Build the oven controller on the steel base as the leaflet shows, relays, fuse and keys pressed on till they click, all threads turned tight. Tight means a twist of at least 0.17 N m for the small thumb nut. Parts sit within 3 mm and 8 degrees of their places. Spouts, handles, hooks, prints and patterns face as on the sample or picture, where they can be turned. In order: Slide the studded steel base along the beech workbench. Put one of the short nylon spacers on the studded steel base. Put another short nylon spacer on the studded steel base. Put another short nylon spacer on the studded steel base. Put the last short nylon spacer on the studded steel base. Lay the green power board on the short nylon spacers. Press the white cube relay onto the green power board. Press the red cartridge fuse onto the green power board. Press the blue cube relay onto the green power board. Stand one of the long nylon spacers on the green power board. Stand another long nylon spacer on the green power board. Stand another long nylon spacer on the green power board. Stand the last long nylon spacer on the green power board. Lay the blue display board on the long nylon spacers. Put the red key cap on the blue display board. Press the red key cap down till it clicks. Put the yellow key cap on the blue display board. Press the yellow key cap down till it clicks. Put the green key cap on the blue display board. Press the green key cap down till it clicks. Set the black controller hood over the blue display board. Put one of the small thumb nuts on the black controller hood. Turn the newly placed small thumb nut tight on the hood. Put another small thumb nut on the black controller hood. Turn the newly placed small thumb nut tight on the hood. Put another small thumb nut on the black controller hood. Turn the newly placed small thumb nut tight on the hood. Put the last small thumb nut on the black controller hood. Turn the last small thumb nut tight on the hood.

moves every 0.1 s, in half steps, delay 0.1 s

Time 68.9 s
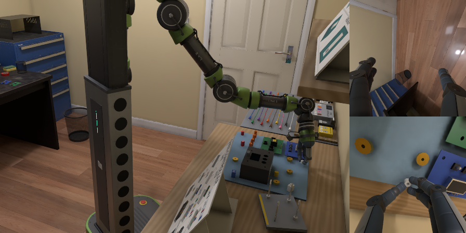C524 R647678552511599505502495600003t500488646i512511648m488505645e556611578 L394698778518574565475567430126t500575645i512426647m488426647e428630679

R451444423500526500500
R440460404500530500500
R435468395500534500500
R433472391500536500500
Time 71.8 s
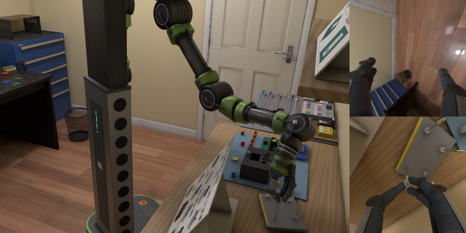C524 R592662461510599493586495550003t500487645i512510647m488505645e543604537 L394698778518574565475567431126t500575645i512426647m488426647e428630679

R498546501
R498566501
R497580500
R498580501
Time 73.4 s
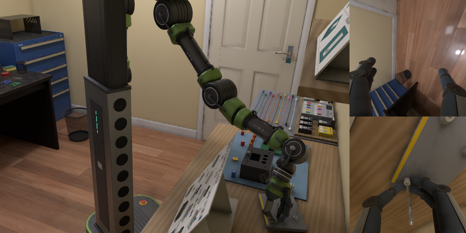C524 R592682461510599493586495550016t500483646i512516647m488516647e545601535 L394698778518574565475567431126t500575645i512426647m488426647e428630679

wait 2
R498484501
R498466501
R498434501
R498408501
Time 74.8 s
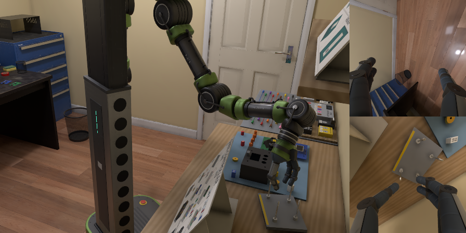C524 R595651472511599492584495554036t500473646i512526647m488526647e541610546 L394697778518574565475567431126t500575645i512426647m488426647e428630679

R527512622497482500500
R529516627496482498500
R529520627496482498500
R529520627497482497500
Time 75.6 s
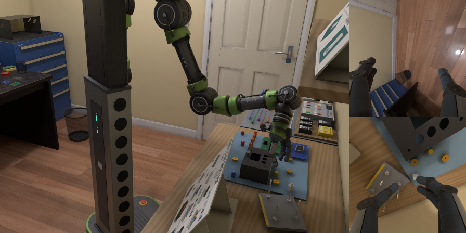C524 R605656515515598490570497571037t500473646i512526647m488527647e534622570 L394698778518574565475567430126t500575645i512426647m488426647e428630679

R530520628499480498500
R529520627499482498500
R530520625497482497500
R530518625497482497500
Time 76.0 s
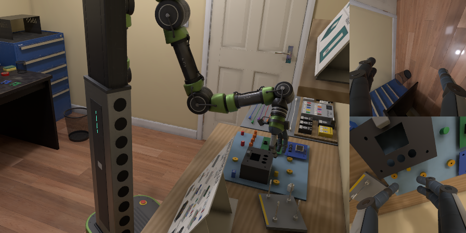C524 R611660537516598490562498578037t500473646i512526647m488527647e531624578 L394698778518574565475567430126t500575645i512426647m488426647e428630679

R530518625497480497500
R530518625497480497500
R529518624497482497500
R529518624497482497500
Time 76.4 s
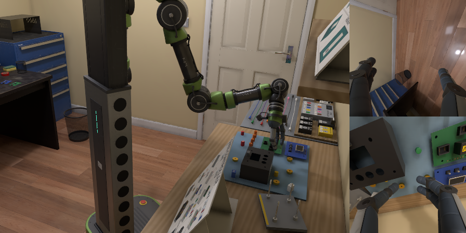C524 R617663559519598489553499585037t500473646i512526647m488527647e531625585 L394698778518574565475567430126t500575645i512426647m488426647e428630679

R529518624499482496500
R530518622499482496500
R529520615499482496500
R526522602497484497500
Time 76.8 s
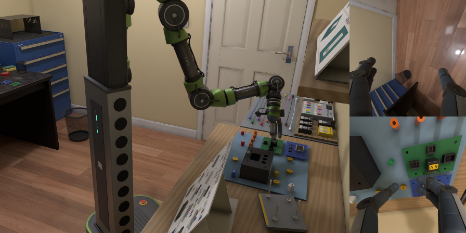C524 R622667581522597490543500590037t500473646i512526647m488527647e533623591 L394698778518574565475567430126t500575645i512426647m488426647e428630679

R517526571
R507528539
R502520511502498499500
hold
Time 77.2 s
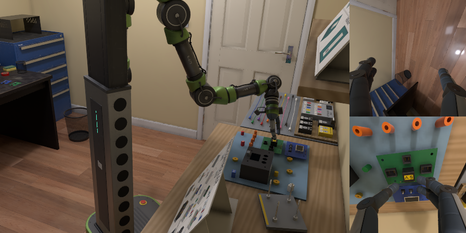C524 R625671593524597489538501592037t500473646i512526647m488527647e535622594 L394698778518574565475567430126t500575645i512426647m488426647e428630679

R499502498
hold
hold
R499516498500498500500
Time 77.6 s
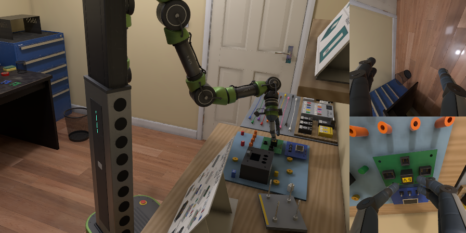C524 R625672593524597490537500593037t500473646i512526647m488527647e535623594 L394698778518574565475567430126t500575645i512426647m488426647e428630679

R500530497500494500500
R499540496
R500534497
hold
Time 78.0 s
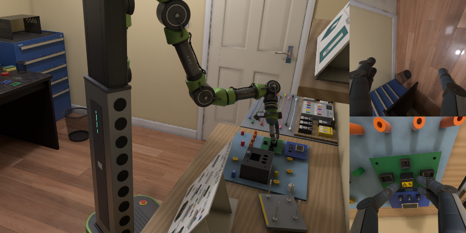C524 R625678593524597491535500594037t500473646i512526647m488527647e534623594 L394698778518574565475567430126t500575645i512426647m488426647e428630679

R499508498
hold
Rt500505500i500495500m500496500
Rt500513500i500488500m500488500
Rm500488500
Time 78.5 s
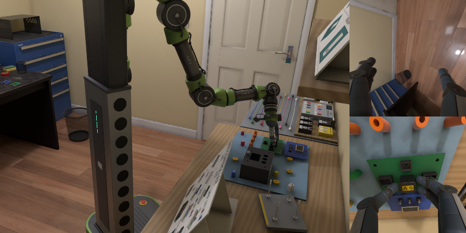C524 R625679593524597491535500594032t500475646i512524647m488525647e534623594 L394698778518574565475567430126t500575645i512426647m488426647e428630679

Rt500505498i500495498m500497499
Rt500517492i500487494m500489495
Rt500528485i500478490m500481491
Rt500530484i500475489m500478490
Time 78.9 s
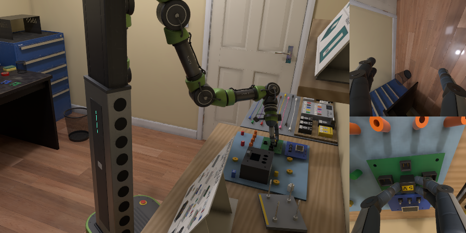C524 R625679593524597491535500594024t500479645i512521647m488521646e534623594 L394698778518574565475567430126t500575645i512426647m488426647e428630679

Rt500530485i500473489m500476491
Rt500529485m500476490
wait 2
R499484498
R497464497
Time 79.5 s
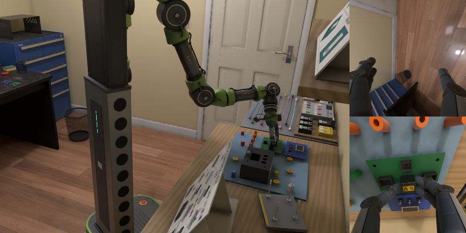C524 R625679593524597491535500594023t500481644i512521647m488521646e534623594 L394698778518574565475567430126t500575645i512426647m488426647e428630679

R496438490
R493420477500498500500
R489418454500496500500
R485428431501494502500
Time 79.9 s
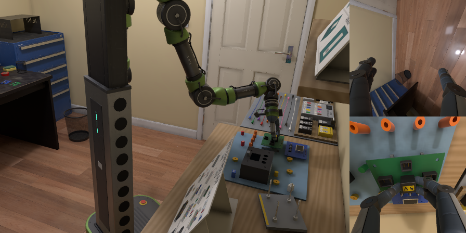C524 R625669591525597491534500594023t500481644i512521647m488521646e533623593 L394698778518574565475567430126t500575645i512426647m488426647e428630679

R479450404501494502500
R478468384502492499500
R476482369502492499500
R472486362500490500500
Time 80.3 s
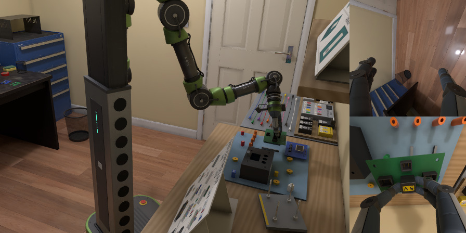C524 R622660574525597493530499595023t500481644i512521647m488521646e529625587 L394698778518574565475567430126t500575645i512426647m488426647e428630679

R471488361500490500500
R471488361500490500500
R472488362502490499500t500528486i500473488m500475490
R472488362500490500500
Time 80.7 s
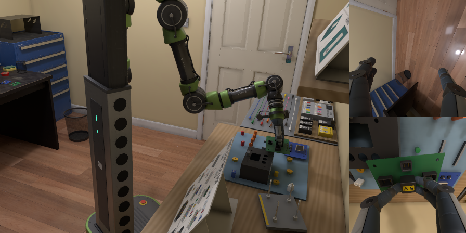C524 R617659550525597496524498597023t500481644i512521647m488521646e525626581 L394698778518574565475567431126t500575645i512426647m488426647e428630679

R472488362499490498500
R471488361499490498500
R471488361502490499500
R469488362502490499500
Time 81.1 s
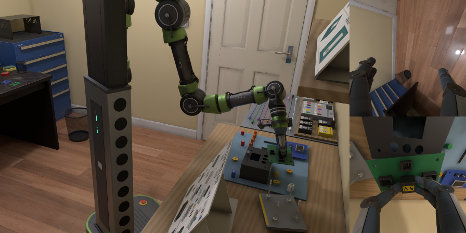C524 R613657527525597498518497598023t500481644i512521647m488521646e525626574 L394698778518574565475567431126t500575645i512426647m488426647e428630679

R472488362500490500500
R472488362500490500500
R472488362500490500500
R471488363499492498500
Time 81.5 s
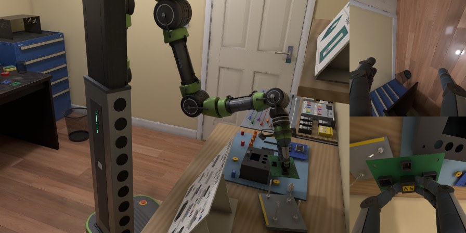C524 R608655503525597501512496599023t500481644i512521647m488521646e528623565 L394698778518574565475567431126t500575645i512426647m488426647e428630679

R472490368499492498500
R474494379499492498500
R481506415
R489518454500496500500
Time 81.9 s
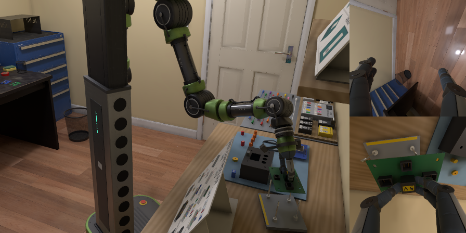C524 R604654480526597502507496600023t500481644i512521647m488521646e530619554 L394698778518574565475567431126t500575645i512426647m488426647e428630679

R494518484
R497508497
L498502501
hold
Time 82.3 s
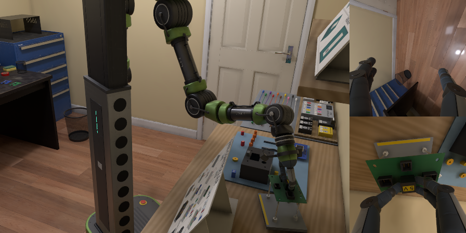C524 R603657476526597503505496600023t500481644i512521647m488521646e530619553 L394698778518574565475567431126t500575645i512426647m488426647e428630679

hold
R496504501
R494510502499500498500
R494514502
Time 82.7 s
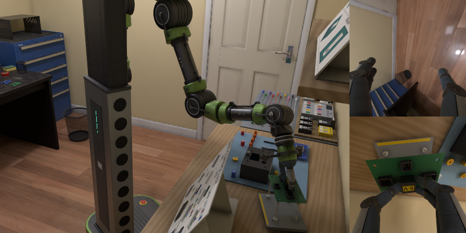C524 R603658476526597502505496600023t500481644i512521647m488521646e530619553 L394698778518574565475567431126t500575645i512426647m488426647e428630679

R497514503
R498512501
R498512501
hold
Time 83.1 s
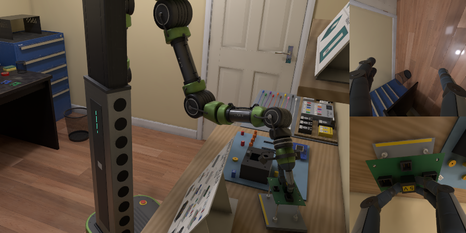C524 R603661477526596502506497600023t500481644i512521647m488521646e529619554 L394698778518574565475567431126t500575645i512426647m488426647e428630679

hold
hold
hold
R497512500
R497528500
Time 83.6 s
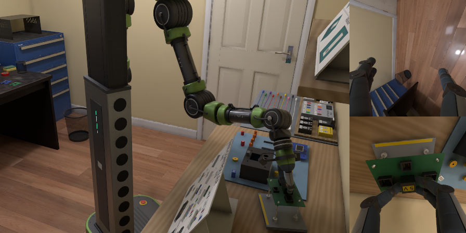C524 R603662477526596502505497600023t500481644i512521647m488521646e529619554 L394698778518574565475567431126t500575645i512426647m488426647e428630679

R497548500
R498556501
R498560501t500527487i500472488
R498556501
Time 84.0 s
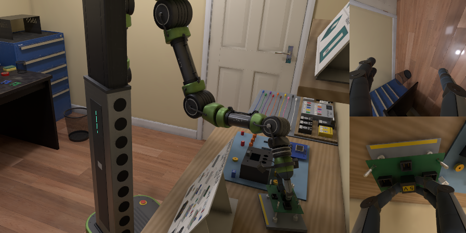C524 R603671477526597502505496600023t500481645i512521647m488521646e529620555 L394698778518574565475567431126t500575645i512426647m488426647e428630679

R498544501
R498528501
R498512501
hold
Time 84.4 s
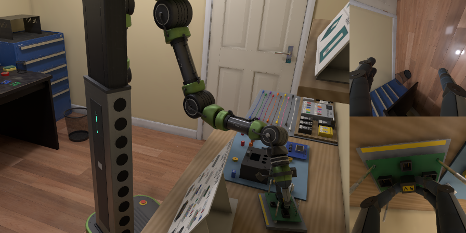C524 R603677477526597502505497600023t500481645i512521647m488521646e529620555 L394698778518574565475567431126t500575645i512426647m488426647e428630679

hold
R497500500t500521491i500478491m500481493
Rt500507498i500492498m500493498
Rt500499500i500501500m500501500
Rt500498500i500502500m500502500
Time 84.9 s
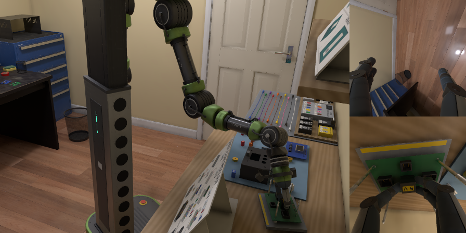C524 R603677477526596502505497600027t500478645i512522647m488522646e529620555 L394698778518574565475567431126t500575645i512426647m488426647e428630679

Rt500498500i500503500m500503500
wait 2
Rm500499500
R498496501t500499500i500501500m500499500
R500484500t500498500m500500501
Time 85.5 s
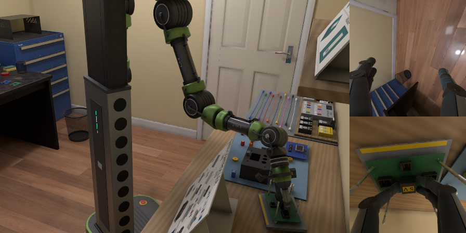C524 R603678477526597502506497600030t500477645i512525647m488524646e529620555 L394698778518574565475567431126t500575645i512426647m488426647e428630679

R498470501m500501500
R496452511500504500500
R491442526500508500500t500499501
R487456554498518501500
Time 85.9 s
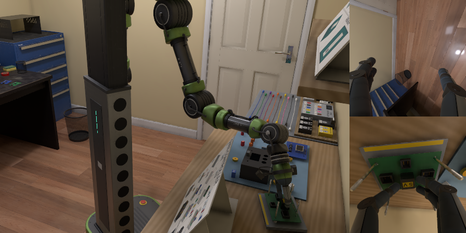C524 R602672477526597502507497600033t500475645i512525647m488525647e528621556 L394698778518574565475567431126t500575645i512426647m488426647e428630679

R485478580500526503500t500499500
R498502589501532507500
R516510585503534513500
R539514572503534519500
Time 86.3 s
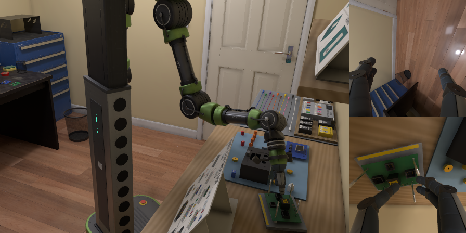C524 R601669490524597497522497598034t500474645i512525647m488525646e526623564 L394698778518574565475567430126t500575645i512426647m488426647e428630679

R557516562505534524500
R569518557507534526500
R569516554510532526500
R557512546509526522500
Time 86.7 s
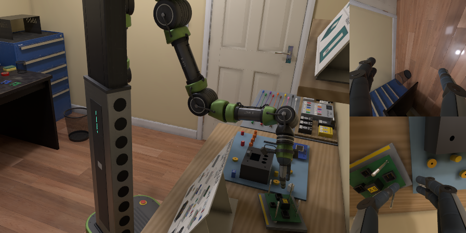C524 R611672501510599497542499591034t500474645i512525647m488525646e540617562 L394698778518574565475567431126t500575645i512426647m488426647e428630679

R539506535506520516500
R520502520
hold
hold
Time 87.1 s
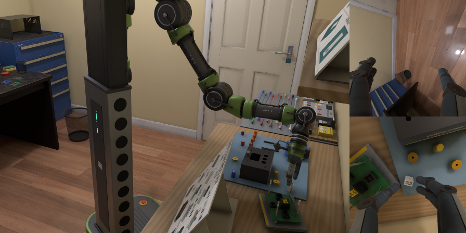C524 R618674507501600499552500586034t500474645i512525647m488525646e549612560 L395698778518574565475567431126t500575645i512426647m488426647e428630679

hold
hold
Rt500503500i500496499m500497500
Rt500508498i500492498m500494499
Rt500502500i500497500m500497500
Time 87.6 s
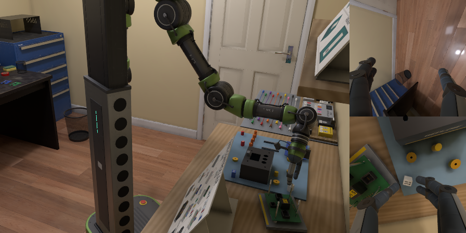C524 R617674507501600500552500586031t500475645i512524647m488524646e549612560 L394698778518574565475567431126t500575645i512426647m488426647e428630679

Rt500509497i500493498m500493498
R497500500t500498501i500501500m500501500
R497516500501498502500i500502501
R496532498501496502500m500503501
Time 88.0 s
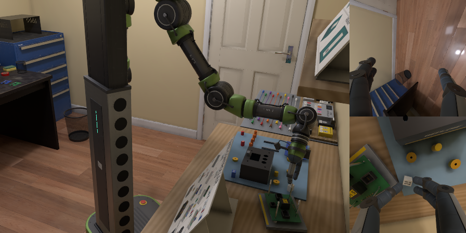C524 R617674507501600500552500586022t500480644i512519646m488519645e549612560 L394698778518574565475567431126t500575645i512426647m488426647e428630679

R496538498
R496534498
R497520500
hold
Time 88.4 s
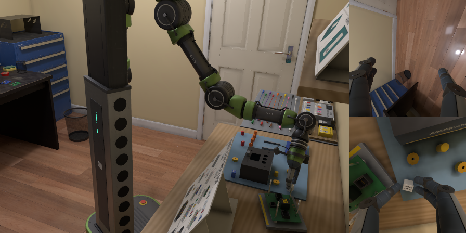C524 R617680507500600500550500587027t500477645i512521647m488522646e550611560 L394698778518574565475567431126t500575645i512426647m488426647e428630679

hold
Rt500504500i500495499m500497500
Rm500496500
Rt500504500i500495500m500496500
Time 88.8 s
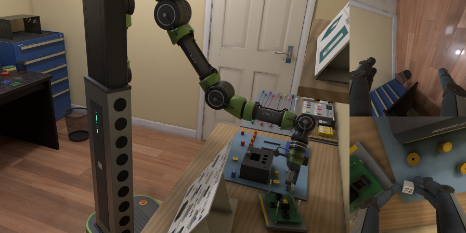C524 R617681507500600500550500587024t500479645i512520647m488520646e550611560 L394698778518574565475567431126t500575645i512426647m488426647e428630679

Rt500504500i500496500m500496500
Rt500504500i500496500m500496500
Rt500502500i500495500m500499500
Rt500499500i500495500m500501500
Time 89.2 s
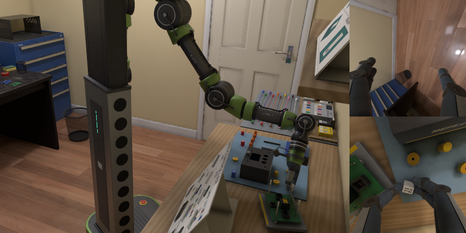C524 R617681507500600500550500587016t500483646i512514646m488517647e550611560 L394698778518574565475567431126t500575645i512426647m488426647e428630679

Ri500495500
Ri500495500
Ri500495500
Ri500495500
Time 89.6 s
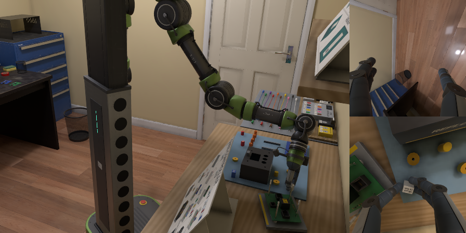C524 R617681507500600500550500587015t500481646i512509647m488518647e550611560 L394698778518574565475567431126t500575645i512426647m488426647e428630679

Rt500507498i500496498m500495498
Rt500521491i500486493m500483494
Rt500502499i500498499m500498499
Rt500512495i500491496m500486495
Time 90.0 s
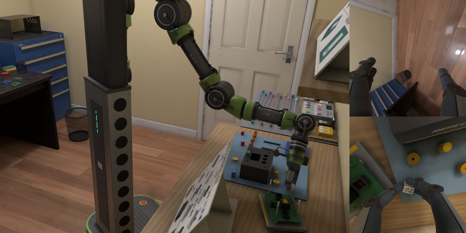C524 R617681507500600500550500587005t500487644i512500643m488519647e550611560 L394698778518574565475567431126t500575645i512426647m488426647e428630679

Rt500523487i500486492m500474488
Rt500529482i500480488m500469485
Rt500527483
Rt500526485m500467484
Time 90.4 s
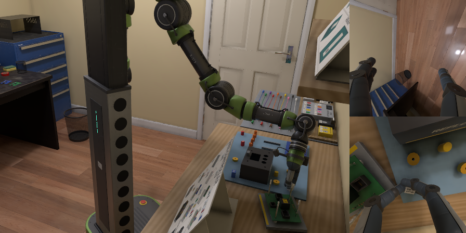C524 R617681507500600500550500587000t500489642i512493640m488519647e550611560 L394698778518574565475567431126t500575645i512426647m488426647e428630679

hold
Rt500525486
hold
R497496500
R497484500
R497466500
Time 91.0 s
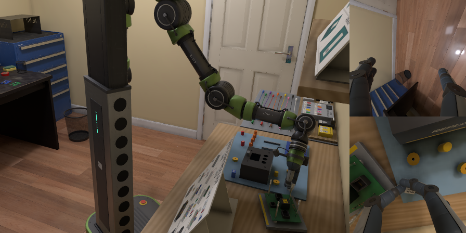C524 R617681507500600500550500587000t500489642i512492640m488519647e549611560 L394698778518574565475567431126t500575645i512426647m488426647e428630679

R495440494502494499500
R488420489502486499500
R477422477503472497500
R468436467505460496500m500466483
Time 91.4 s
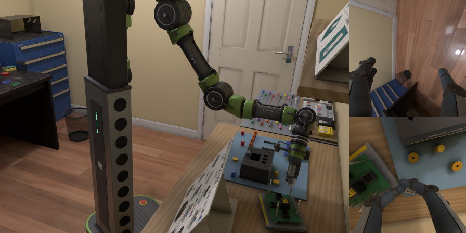C524 R616671506500600501546499589000t500489642i512492640m488519647e546613560 L394698778518574565475567431126t500575645i512426647m488426647e428630679

R458460455506446495500
R451476444509434495500
R444490440510426494500
R445500437510424494500
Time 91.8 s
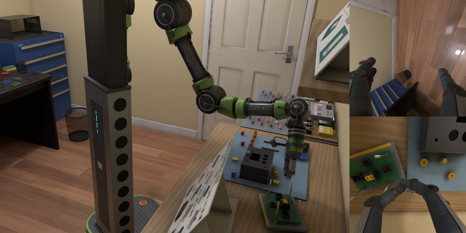C524 R610664498502600506514494599000t500489642i512492640m488519647e538617559 L394698778518574565475567431126t500575645i512426647m488426647e428630679

R448518444509432495500t500524487m500466482
R459536456506446498500
R473544473504466499500
R488542486502482499500
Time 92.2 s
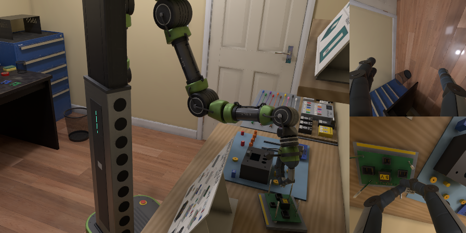C524 R602667489501599512476489596000t500489642i512492640m488519647e532619556 L394698778518574565475567431126t500575645i512426647m488426647e428630679

R493528495
R497512500500498500500
hold
hold
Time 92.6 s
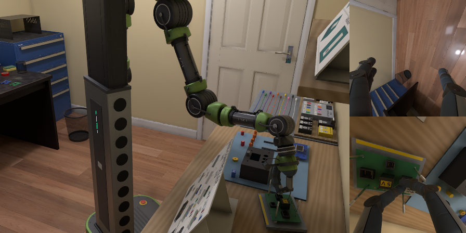C524 R601672488501599513471488595000t500489642i512492640m488519647e531619556 L394698778518574565475567431126t500575645i512426647m488426647e428630679

R497504497
R496510495497500500500
R495514494
R496516495t500524488m500465481
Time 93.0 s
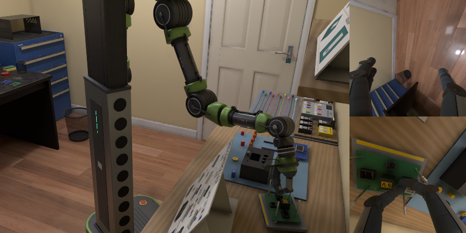C524 R600673487501599512471489595000t500489642i512492640m488519647e531619556 L394698778518574565475567431126t500575645i512426647m488426647e428630679

R497518497503502500500
R496522498506502500500
R496526498507500499500
R495532497508500501500
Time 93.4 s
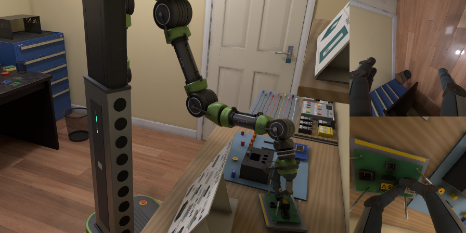C524 R601675487501599514472487595000t500489643i512492640m488519646e532618554 L394698778518574565475567430126t500575645i512426647m488426647e428630679

R495536497508500501500
R493540498508500501500t500528483m500470487
R494540500
hold
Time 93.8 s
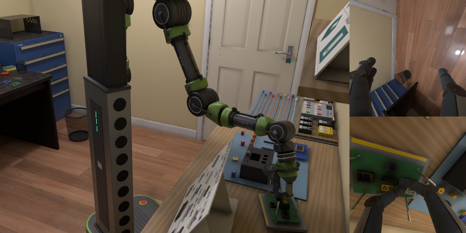C524 R601676486502598518471484594000t500492641i512492640m488522646e533617552 L394698779518574565475567430126t500575645i512426647m488426647e428630679

hold
Rt500523486
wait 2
R497536503
R498536501
